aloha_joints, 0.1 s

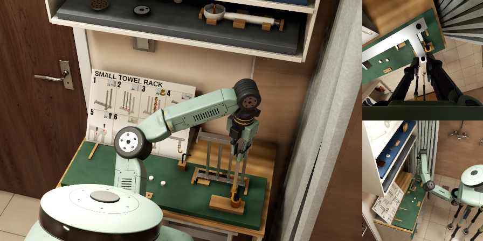R joints -19 122 73 79 60 110 -43, 660 -237 280, 0 0 -100, -45 -89 0, 17. Torso joints 608. Base. Camera -354 -265 1375, 71 15 -69, 22 -97 1
[-0.331, 2.129, 1.275, 1.382, 1.045, 1.922, -0.759, 0.14, 0.608, 0.000, 0.000, 0.000]

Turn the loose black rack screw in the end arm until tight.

[-0.323, 2.135, 1.285, 1.376, 1.038, 1.918, -1.301, 0.15, 0.609, 0.000, 0.000, 0.000]
